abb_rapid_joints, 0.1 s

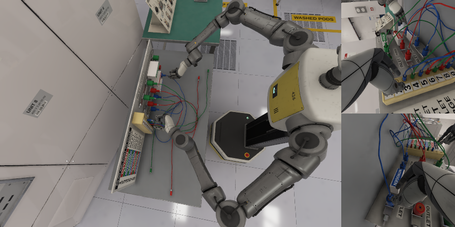R joints 60 60 -93 78 -114 -15 129, 726 -260 850, 86 -6 -51, 7 100 1, 12, tips 15 31 135, 16 70 136, 7 47 78, -11 43 71. L joints 56 64 -75 109 3 -21 9, 727 179 1025, 86 6 -51, -9 100 -2, 10, tips 15 -32 134, 17 -69 135, 7 -46 80, -11 -44 71. Torso joints 766. Base. Camera 546 369 1877, 12 -29 -95, -98 -16 -7
T_ROB_R: MoveAbsJ [60.1,60.3,-93.3,78.0,-113.7,-14.7,128.8], vmax, fine, tool0;
T_ROB_R: g_MoveTo 11.6;
T_ROB_R: Set_thumb [15.3,31.0,134.6];
T_ROB_R: Set_index [16.4,70.3,135.5];
T_ROB_R: Set_middle [6.8,47.4,77.6];
T_ROB_R: Set_ring [-10.5,43.2,71.1];
T_ROB_L: MoveAbsJ [56.0,64.0,-75.3,109.1,3.5,-21.1,8.5], vmax, fine, tool0;
T_ROB_L: g_MoveTo 9.9;
T_ROB_L: Set_thumb [15.5,-31.7,133.8];
T_ROB_L: Set_index [16.7,-69.2,135.1];
T_ROB_L: Set_middle [6.8,-46.3,79.6];
T_ROB_L: Set_ring [-10.8,-43.8,70.7];
Set_torso [765.6];
Set_base [0.0,0.0,0.0];

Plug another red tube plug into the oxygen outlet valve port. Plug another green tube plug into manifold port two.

T_ROB_R: MoveAbsJ [44.7,60.9,-73.6,83.1,-97.2,-6.6,103.2], vmax, fine, tool0;
T_ROB_R: Set_thumb [15.3,30.8,134.1];
T_ROB_R: Set_index [16.1,70.0,135.4];
T_ROB_R: Set_middle [6.7,47.5,78.9];
T_ROB_R: Set_ring [-10.5,43.2,71.5];
T_ROB_L: MoveAbsJ [54.2,65.5,-73.7,112.3,2.8,-27.3,11.2], vmax, fine, tool0;
T_ROB_L: g_MoveTo 10.4;
T_ROB_L: Set_thumb [15.8,-31.6,133.8];
T_ROB_L: Set_index [16.5,-68.8,135.0];
T_ROB_L: Set_middle [6.9,-47.4,80.1];
T_ROB_L: Set_ring [-10.8,-43.8,71.3];
